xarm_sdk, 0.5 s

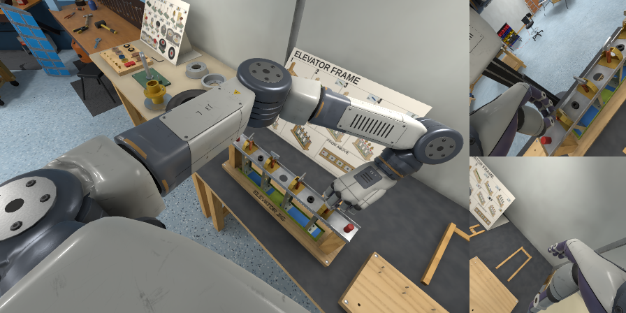R 392 -470 556, 0 0 -100, 100 0 0, 96, tips 15 -12 123, 21 106 124, 4 106 125, -13 107 122, -28 104 102. L 444 -40 228, -1 -1 -100, 83 -56 0, 1, tips 16 -39 123, 24 -57 125, 6 -54 124, -10 -42 56, -22 -42 51. Base. Camera 112 42 703, 51 34 -79, 56 -83 0
right.set_servo_cartesian([391.7, -469.8, 556.3, -180.0, 0.0, 90.0])
right.set_gripper_position(850)
right.move_thumb(15.0, -12.0, 123.1)
right.move_index(21.1, 105.7, 124.2)
right.move_middle(4.0, 106.3, 125.3)
right.move_ring(-12.5, 106.7, 121.6)
right.move_little(-28.1, 104.4, 102.2)
left.set_servo_cartesian([444.0, -39.8, 227.5, 180.0, 0.6, 56.0])
left.set_gripper_position(12)
left.move_thumb(16.0, -39.4, 123.3)
left.move_index(24.0, -57.5, 125.0)
left.move_middle(5.7, -54.1, 123.6)
left.move_ring(-10.0, -41.6, 56.2)
left.move_little(-22.0, -41.7, 51.0)
base.move(0.0, 0.0, 0.0)

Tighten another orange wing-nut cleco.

right.set_servo_cartesian([391.6, -469.7, 556.4, -180.0, 0.0, 89.9])
left.set_servo_cartesian([444.7, -39.7, 226.9, 180.1, -0.5, 48.0])
left.set_gripper_position(209)
left.move_thumb(14.8, -27.3, 124.3)
left.move_index(23.9, -65.7, 125.0)
left.move_middle(5.8, -65.1, 124.8)
left.move_ring(-9.9, -40.3, 61.4)
left.move_little(-21.2, -39.9, 56.2)
